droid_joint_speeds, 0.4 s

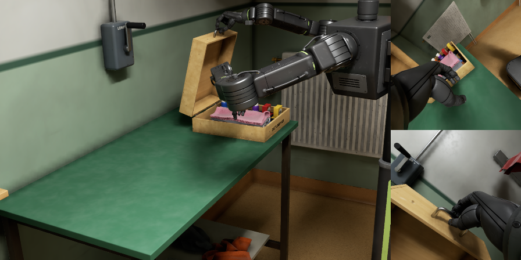R joints 82 29 -66 91 23 -53 59, 702 -52 1237, 65 20 -73, 72 14 68, 5, tips 12 30 105, 20 47 105, 5 49 105, -9 34 54, -18 33 49. L joints 58 61 -68 112 95 -58 -37, 448 171 968, 0 0 -100, -20 98 0, 35, tips 12 -16 104, 20 -63 105, 5 -63 105, -8 -34 56, -18 -32 50. Torso joints 779. Base. Camera -591 1591 1532, 62 -71 -33, -76 -65 -4

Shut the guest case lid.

[0.04, -0.15, -0.01, -0.36, 0.05, 0.19, -0.11, 0.96, 0.000, 0.000, 0.000, 0.000, 0.000, 0.000, 0.000, 0.000, 0.000, 0.000, 0.000, 0.000, 0.000, 0.000, 0.000, 0.00, 0.00, 0.00, 0.00, 0.00, 0.00, 0.00, 0.56, 0.000, 0.000, 0.000, 0.000, 0.000, 0.000, 0.000, 0.000, 0.000, 0.000, 0.000, 0.000, 0.000, 0.000, 0.000, 0.000, -0.067, -0.009, 0.000]
